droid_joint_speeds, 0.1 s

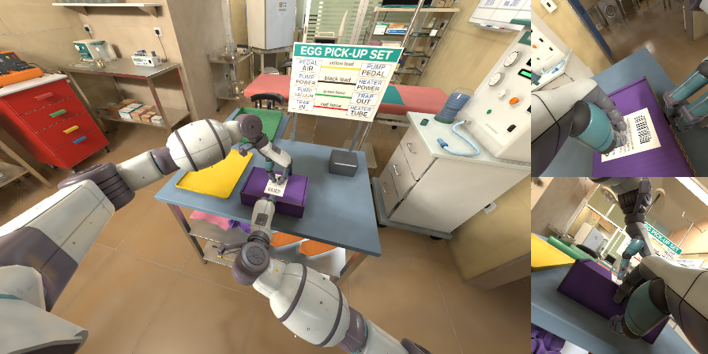R joints 46 16 -72 116 -45 -84 71, 590 131 52, 64 -1 -77, 77 0 64, 26, tips 21 35 153, 30 81 155, 6 80 154. L joints 79 43 -60 93 89 -69 -41, 720 126 99, 0 2 -100, -17 99 2, 2, tips 20 -47 153, 30 -69 154, 6 -70 154. Torso joints 486. Base. Head 16 44. Camera 190 23 635, 69 20 -69, 28 -96 0

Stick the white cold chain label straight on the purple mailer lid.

[0.00, 0.00, 0.00, 0.00, 0.00, 0.00, 0.00, 0.78, 0.000, 0.000, 0.000, 0.000, 0.000, 0.000, -0.010, 0.012, 0.014, -0.08, 0.11, 0.01, 0.23, -0.04, 0.04, 0.12, 0.98, 0.000, 0.000, 0.000, 0.000, 0.000, 0.000, 0.000, 0.000, 0.000, 0.000, 0.000, 0.000, 0.00, 0.00, 0.00]
